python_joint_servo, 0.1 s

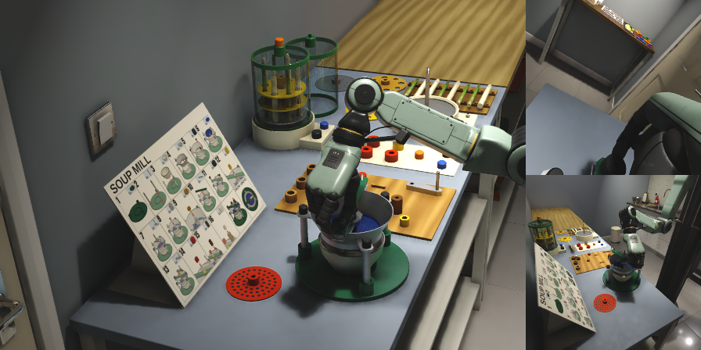R joints -13 14 100 36 -96 -59, 529 236 169, 0 3 -100, 14 99 3, 10, tips 22 35 129, 24 74 131, 8 54 76, -14 52 67. Torso joints 826. Base. Camera -66 1457 1059, 46 -74 -49, -87 -50 -6
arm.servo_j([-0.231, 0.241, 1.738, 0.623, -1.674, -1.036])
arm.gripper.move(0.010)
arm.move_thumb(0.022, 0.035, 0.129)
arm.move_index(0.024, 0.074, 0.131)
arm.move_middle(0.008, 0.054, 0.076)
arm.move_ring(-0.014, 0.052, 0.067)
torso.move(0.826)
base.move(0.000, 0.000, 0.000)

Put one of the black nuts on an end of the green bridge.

arm.servo_j([-0.261, 0.154, 1.855, 0.497, -1.538, -0.770])
arm.gripper.move(0.000)
arm.move_thumb(0.023, 0.045, 0.125)
arm.move_index(0.026, 0.063, 0.125)
arm.move_middle(0.008, 0.053, 0.077)
